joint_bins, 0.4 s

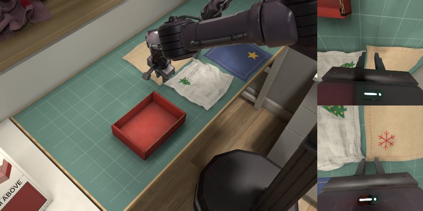R joints 65 17 -124 54 -27 6 -135, 535 -116 27, 13 25 -96, 99 1 14, 26. L joints 59 18 -107 52 -36 0 33, 537 98 31, 13 -25 -96, 99 0 14, 26. Torso joints 921. Base. Camera -25 783 979, 39 -47 -79, -74 -67 3

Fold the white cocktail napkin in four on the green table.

145 145 130 163 118 117 133 93 139 144 134 161 114 116 137 93 128 128 128 128
